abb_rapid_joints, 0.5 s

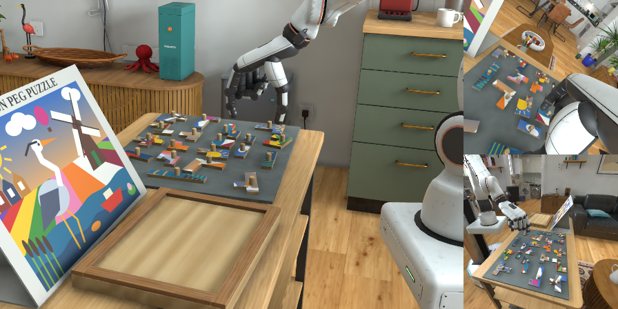R joints 52 -3 122 25 38 -64, 435 -344 881, 0 1 -100, 92 -39 0, 61, tips 21 8 177, 21 120 178, 9 62 106, -14 57 94, -31 55 85. Torso joints 364. Base. Camera 555 983 1301, -5 -93 -37, -100 4 3
MoveAbsJ [52.4,-2.9,122.1,24.6,38.0,-63.6], vmax, fine, tool0;
g_MoveTo 61.3;
Set_thumb [20.8,8.3,176.6];
Set_index [21.1,119.9,178.0];
Set_middle [8.6,61.9,105.5];
Set_ring [-13.8,57.3,94.0];
Set_little [-30.6,55.2,85.1];
Set_torso [363.8];
Set_base [0.0,0.0,0.0];

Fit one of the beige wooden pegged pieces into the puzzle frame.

MoveAbsJ [46.7,-1.4,120.1,-4.7,28.4,-10.5], vmax, fine, tool0;
g_MoveTo 30.7;
Set_thumb [20.9,29.2,176.6];
Set_index [21.3,96.3,178.0];
Set_middle [8.5,61.6,105.8];
Set_ring [-14.1,57.5,93.8];
Set_little [-30.5,54.8,85.5];
